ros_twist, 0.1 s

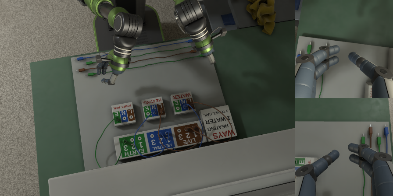R 538 -177 125, 5 -56 -83, -99 -11 1, 17, tips 0 -17 145, 12 16 147, -12 17 147. L 530 253 136, 5 49 -87, 100 3 8, 17, tips 0 17 145, 12 -16 146, -12 -16 146. Base. Camera 899 -114 992, -27 9 -96, 20 98 4

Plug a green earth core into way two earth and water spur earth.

right_twist: {linear: {x: -0.130, y: -0.098, z: -0.089}, angular: {x: -0.65, y: 0.53, z: 0.42}}
right_gripper: {position: 0.017}
right_thumb: {thumb_x: 0.000, thumb_y: 0.000, thumb_z: 0.000}
right_index: {index_x: 0.000, index_y: 0.000, index_z: 0.000}
right_middle: {middle_x: 0.000, middle_y: 0.000, middle_z: 0.000}
left_twist: {linear: {x: -0.090, y: 0.005, z: -0.074}, angular: {x: 0.64, y: 0.51, z: -0.51}}
left_gripper: {position: 0.017}
left_thumb: {thumb_x: 0.000, thumb_y: 0.000, thumb_z: 0.000}
left_index: {index_x: 0.000, index_y: 0.000, index_z: 0.000}
left_middle: {middle_x: 0.000, middle_y: 0.000, middle_z: 0.000}
cmd_vel: {linear: {x: 0.000, y: 0.000}, angular: {z: 0.00}}
